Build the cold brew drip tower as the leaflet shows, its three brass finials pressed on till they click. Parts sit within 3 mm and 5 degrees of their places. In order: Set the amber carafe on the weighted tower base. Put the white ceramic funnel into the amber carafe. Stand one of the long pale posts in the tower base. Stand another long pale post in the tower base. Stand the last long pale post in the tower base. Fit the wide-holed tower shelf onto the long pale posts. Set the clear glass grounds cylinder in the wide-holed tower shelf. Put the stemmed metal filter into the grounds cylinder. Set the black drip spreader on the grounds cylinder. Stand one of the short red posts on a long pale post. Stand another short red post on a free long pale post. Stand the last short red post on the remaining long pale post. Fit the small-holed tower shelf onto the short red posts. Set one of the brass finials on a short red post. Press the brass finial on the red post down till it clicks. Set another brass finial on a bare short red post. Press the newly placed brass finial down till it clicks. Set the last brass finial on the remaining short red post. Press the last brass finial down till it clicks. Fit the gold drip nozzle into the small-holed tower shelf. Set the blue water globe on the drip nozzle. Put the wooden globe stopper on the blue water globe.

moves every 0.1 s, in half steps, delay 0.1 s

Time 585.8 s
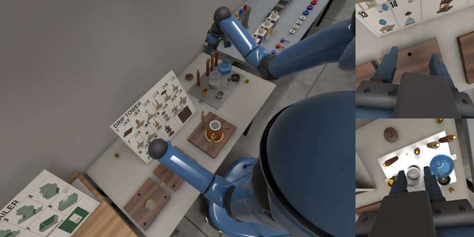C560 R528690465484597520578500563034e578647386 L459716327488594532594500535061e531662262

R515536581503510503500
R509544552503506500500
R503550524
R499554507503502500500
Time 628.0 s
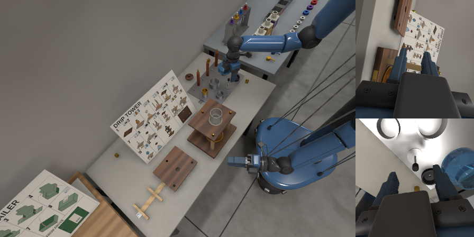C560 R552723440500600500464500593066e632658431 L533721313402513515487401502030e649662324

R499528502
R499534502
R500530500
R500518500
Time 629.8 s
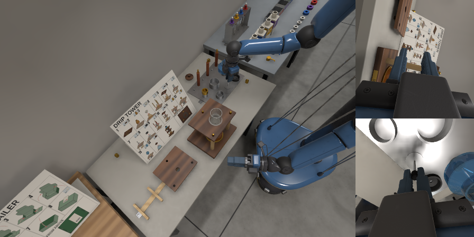C560 R552730440500600500465500594012e630658432 L533721313402513515487401502030e649662324

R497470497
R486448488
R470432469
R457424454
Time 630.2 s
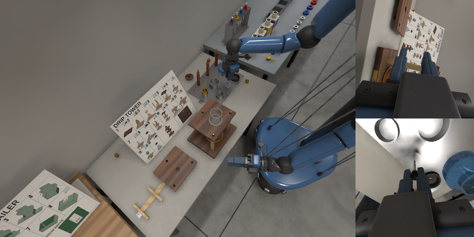C560 R551724439500600500465500594012e630658431 L533721313402513515487401502030e649662324

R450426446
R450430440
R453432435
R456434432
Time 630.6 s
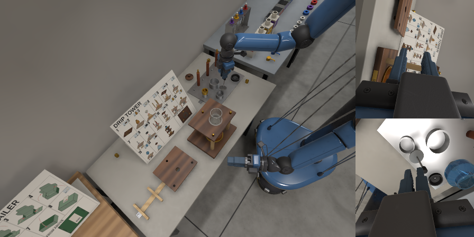C560 R540708428500600500465500594002e620654428 L533721313402513515487401502030e649662324

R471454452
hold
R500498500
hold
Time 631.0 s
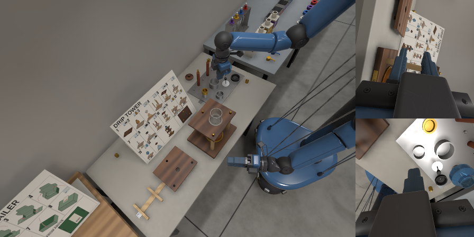C560 R534698418500600500465500594000e613650424 L533721313402513515487401502030e649662324

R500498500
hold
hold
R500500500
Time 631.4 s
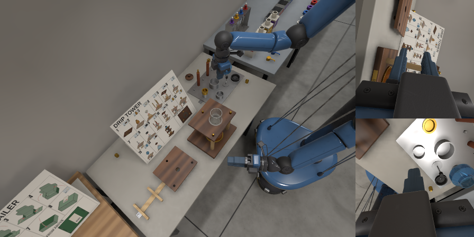C560 R534698418500600500465500594000e613650424 L533721313402513515487401502030e649662324

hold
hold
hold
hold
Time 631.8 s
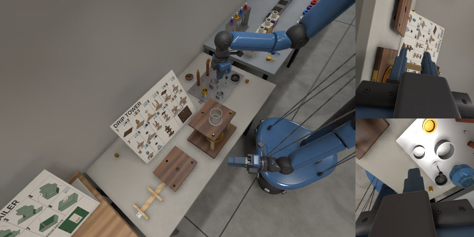C560 R534698418500600500465500594000e613650424 L533721313402513515487401502030e649662324

R516502510500500500540
R534506521500500500540
R555508536500500500540
R570510546500500500540
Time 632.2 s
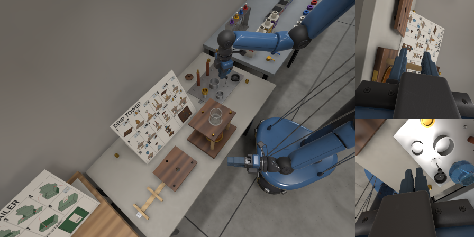C560 R539699421500600500465500594015e616652425 L533721313402513515487401502030e649662324

R578512550500500500540
R578512550500500500540
R573510547499500498540
R565510541499500498529
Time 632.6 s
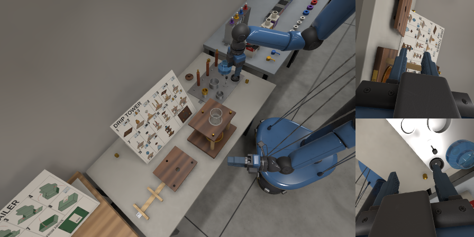C560 R556701432500600499465500594072e632658429 L533721313402513516487401502030e649662324

R549508531
R534504521502500499500
R516502510
R505502503
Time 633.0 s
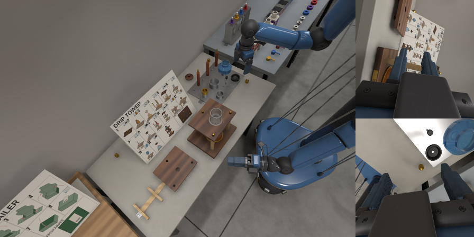C560 R565703438500600500465500594094e643661430 L533721313402513515487401502030e649662324

hold
hold
hold
R487512506500500500460
R471526513500500500460
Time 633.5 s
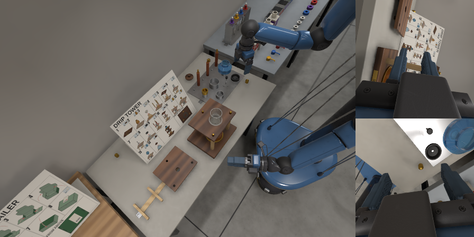C560 R565703438500600500465500594094e643661430 L533721313402513515487401502030e649662324

R452538521500500500460
R437548525500500500460
R440556524500500500460
R454558520501500502468
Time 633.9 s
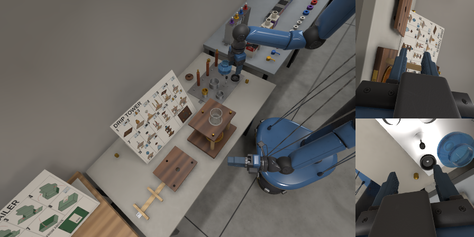C560 R556711442501600500465500594060e634659432 L533721313402513515487401502030e649662324

R474548512
R492534502
R500518500
hold
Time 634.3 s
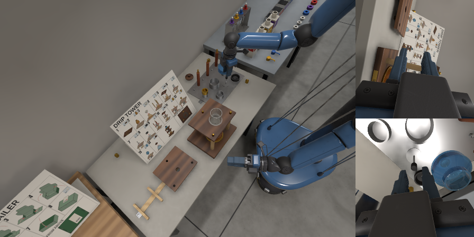C560 R549722445500600500465500594028e628657433 L533721313402513515487401502030e649662324

R500500500
hold
hold
hold
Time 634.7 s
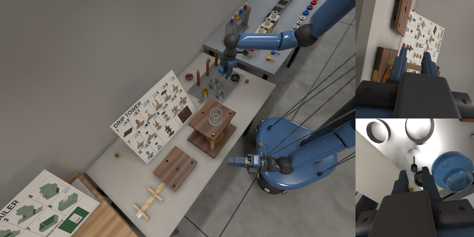C560 R549723445500600500465500594028e628657433 L533721313402513515487401502030e649662324

R502514499
R503530497
R501534498
R500530500
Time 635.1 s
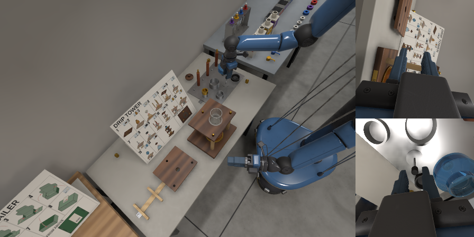C560 R549728445500600500465500594028e628657433 L533721313402513515487401502030e649662324

R500518500
hold
hold
R500498500500498500472
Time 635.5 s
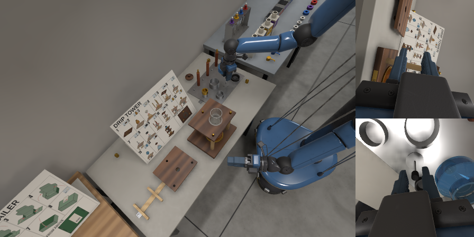C560 R549730445500600500465500594028e627656433 L533721313402513515487401502030e649662324

hold
hold
hold
hold
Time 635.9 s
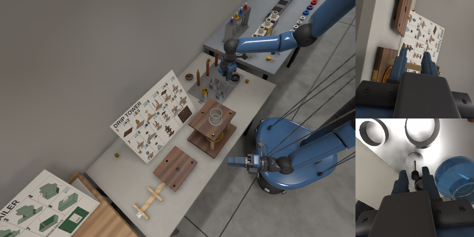C560 R549730445500600500464500593024e627656433 L533721313402513515487401502030e649662324

hold
hold
hold
R500496500
R500480500
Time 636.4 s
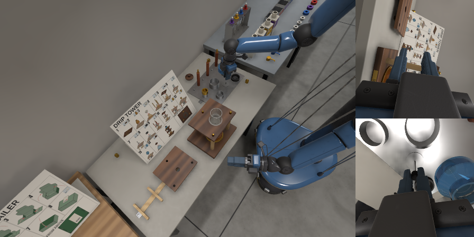C560 R549730445500600500464500593012e627656433 L533721313402513515487401502030e649662324

R502462499
R502448499
R500440500
R494446493
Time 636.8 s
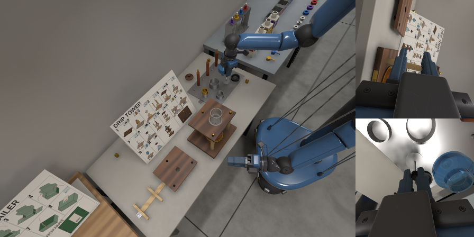C560 R549719445500600500464500593012e629657433 L533721313402513515487401502030e649662324

R482456482
R466454464
R455448449
R452444437
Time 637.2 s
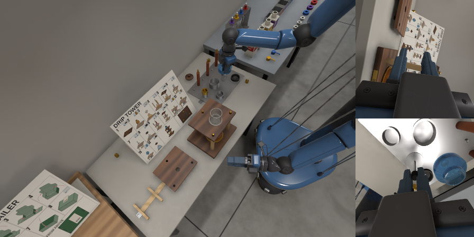C560 R544710439500600500464500593012e625656432 L533721313402513515487401502030e649662324

R452442431
R456442430
R460444429
R463444426
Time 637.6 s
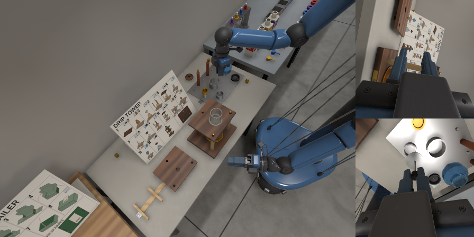C560 R534698424500600500464500593012e614651427 L533721313402513515487401502030e649662324

R464444423
R470446421
R472446421
R476446420
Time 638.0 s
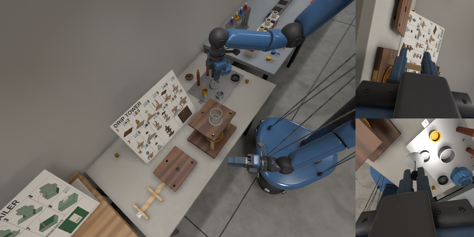C560 R526686407500600500464500593012e605644420 L533721313402513515487401502030e649662324

R480446418
R485448417
R489450414
R492450412
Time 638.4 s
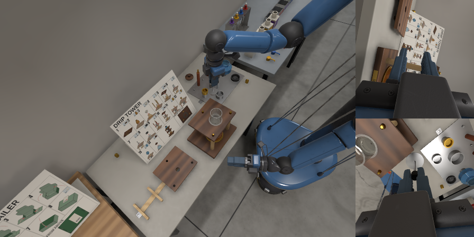C560 R522674388500600500464500593012e597636411 L533721313402513515487401502030e649662324

R496454411
R500458410
R504466411
R508482424
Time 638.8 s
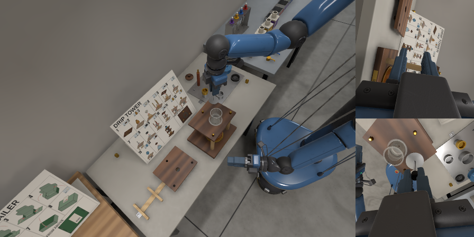C560 R522664366500600500464500593012e592625398 L533721313402513515487401502030e649662324

R509498441
R507514467
R503524489
R502520499
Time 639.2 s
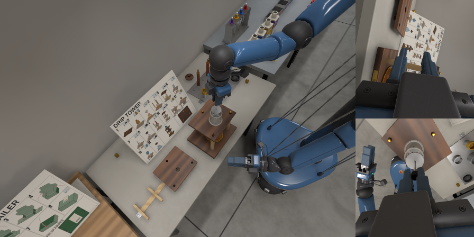C560 R523665358500600500464500593012e592622394 L533721313402513515487401502030e649662324

hold
hold
hold
R501508498
R501520498
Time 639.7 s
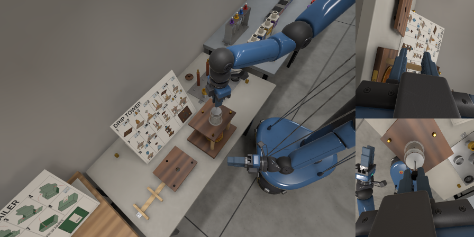C560 R523667358500600500464500593012e593623394 L533721313402513515487401502030e649662324

R500522500
R500516500
R500508500
hold
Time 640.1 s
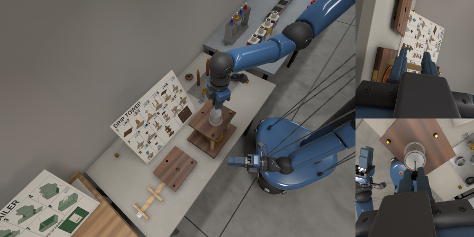C560 R523672357500600500464500593012e593624394 L533721313402513515487401502030e649662324

hold
R500516500
R500536500
R501550502
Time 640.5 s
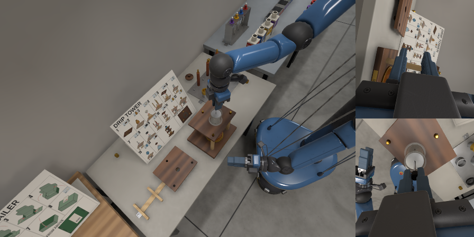C560 R523673357500600500464500593012e594624394 L533721313402513515487401502030e649662324

R501554502
R502554499
R502548499
R502534499
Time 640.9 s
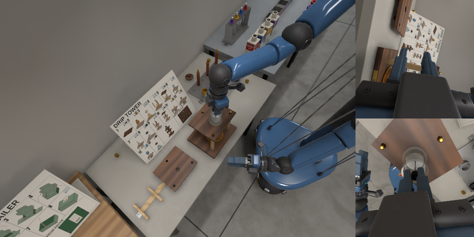C560 R523685357500600500464500593012e594625394 L533721313402513515487401502030e649662324

R500520500
R500510500
hold
hold
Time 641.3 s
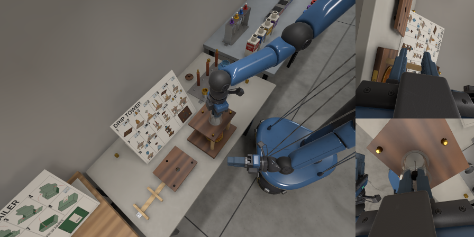C560 R523690357500600500464500593012e594624394 L533721313402513515487401502030e649662324

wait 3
R501502502
hold
hold
R501502502500500500510
R500502500500500500503
R500494500
R501480502
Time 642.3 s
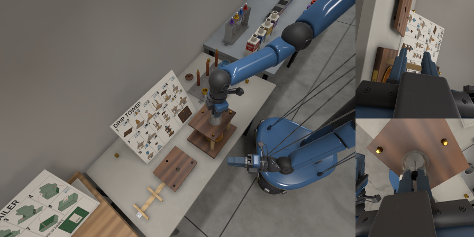C560 R523690357500600500464500593012e594625394 L533721313402513515487401502030e649662324

R500466500
R500464500
R502474499
R500488500
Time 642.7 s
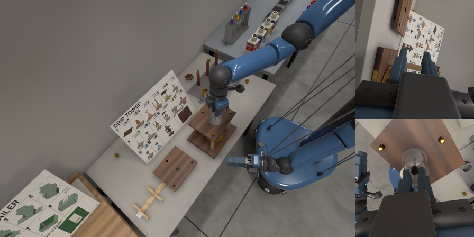C560 R523685357500600500464500593015e594625394 L533721313402513515487401502030e649662324

hold
hold
R500498500
R502498501500502500540
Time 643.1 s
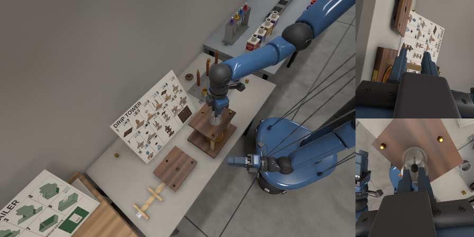C560 R523683357500600500464500593015e594625394 L533721313402513515487401502030e649662324

R511494515500502500540
R525490534500504500540
R544498556499510502540
R562508573499514502540
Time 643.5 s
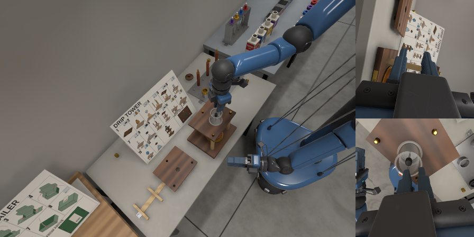C560 R527682362499600499467500594022e597630397 L533721313402513515487401502030e649662324

R569520582499516502540
R567528582499518504528
R561534584501520504500
R556538583501520502500
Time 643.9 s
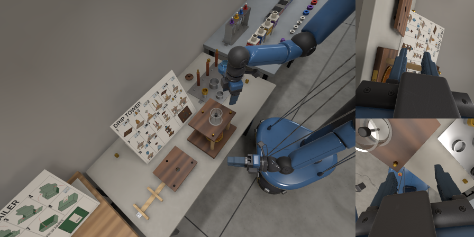C560 R543688383495600499481500598072e617650411 L533721313402513516487401502030e649662324

R555540584501522502500
R551542585501522504500
R545544587500522506500
R541546588500524506500
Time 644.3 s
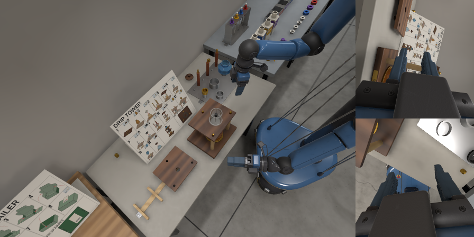C560 R553696399493600499496500600072e629657419 L533721313402513516487401502030e649662324

R537546589501524504500
R534546590501524504500
R530550591501522504500
R525550591502522506500
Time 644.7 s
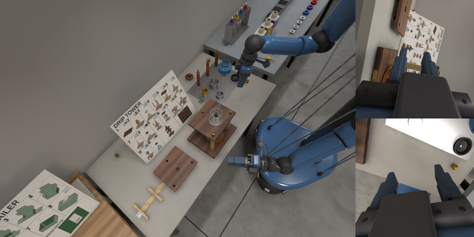C560 R561706419489599501514501599072e644661426 L533721313402513516487401502030e649662324

R520552592504522505500
R515554592503520503500
R513556590501518504500
R508558588501518504500
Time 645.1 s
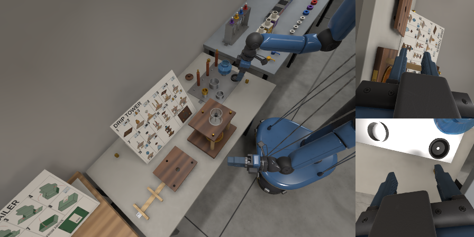C560 R565718439486599504529501596072e652662429 L533721313402513515487401502030e649662324

R503562580503516503500
R497562568503512503500
R496554543503508503500
R498542520502504501500
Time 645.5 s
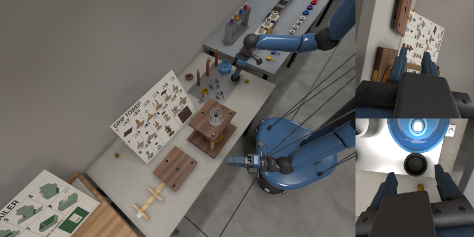C560 R566732456484599506540501592072e651662430 L533721313402513515487401502030e649662324

R500522506
R498506501
hold
hold
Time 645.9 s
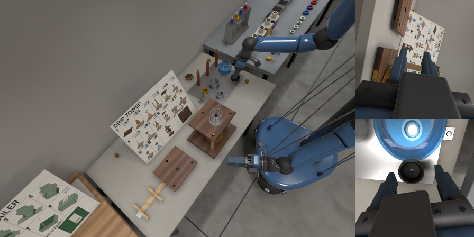C560 R565736457484598507541500591072e650662431 L533721313402513515487401502030e649662324

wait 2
R500504492
R500512485
R498520488
R498524494
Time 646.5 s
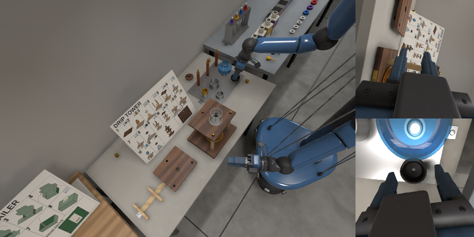C560 R565737455484598507541500591072e650662431 L533721313402513515487401502030e649662324

R499524498
R500522500
R500514500
hold
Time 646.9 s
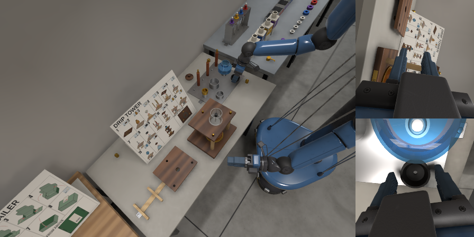C560 R565743455484598507541500591072e648662431 L533721313402513515487401502030e649662324

hold
hold
hold
R502500499500500500477
hold
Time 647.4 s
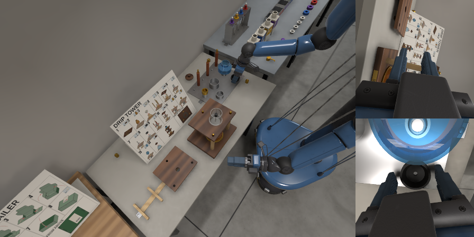C560 R565743455484598507541500591072e648662431 L533721313402513515487401502030e649662324

hold
hold
hold
hold
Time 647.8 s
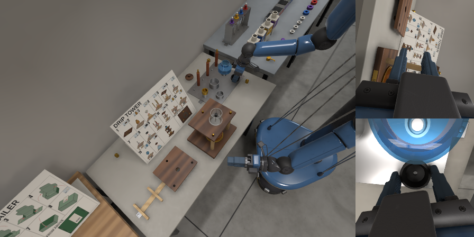C560 R565743455484598507541500591054e648662431 L533721313402513515487401502030e649662324

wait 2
R500496500
R498480499
R495460491
R487440471
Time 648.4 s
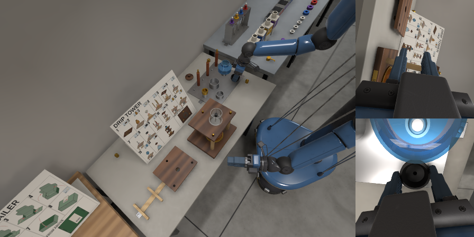C560 R565742455484598507541500591053e649662431 L533721313402513515487401502030e649662324

R478428448
R472428433
R468432428
R465436425
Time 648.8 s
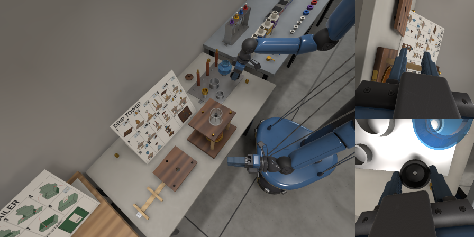C560 R561727444484598508541500591053e649662430 L533721313402513515487401502030e649662324

R466438422
R466440421
R466442421
R465442419
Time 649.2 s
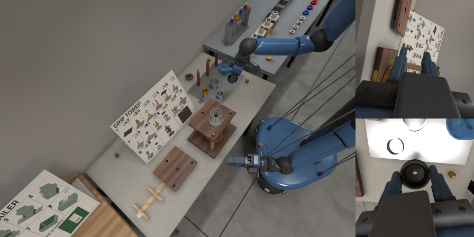C560 R553713427484598508541500591053e642661427 L533721313402513515487401502030e649662324

R465444419
R463444419
R463446419
R464448417
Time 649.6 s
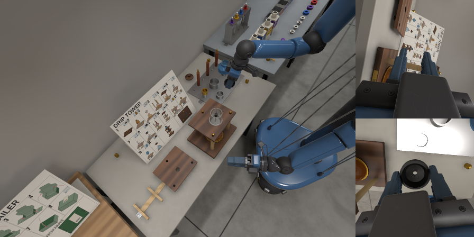C560 R545701409484598508541500591053e631658422 L533721313402513515487401502030e649662324

R464448417
R464448417
R464450415
R463452413
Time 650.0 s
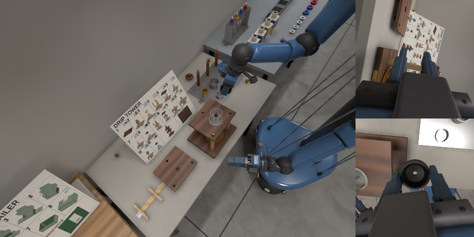C560 R536688388484598508541499591053e616649410 L533721313402513515487401502030e649662324

R461454413
R461458413
R464464415
R467478424
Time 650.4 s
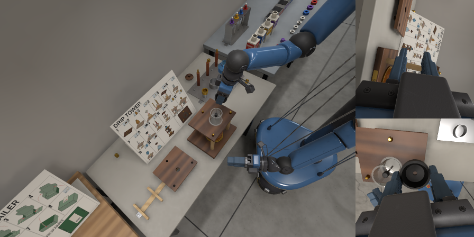C560 R527678369484598508541499591053e604638399 L533721313402513515487401502030e649662324

R474494441
R485512465
R494524487
R499518498
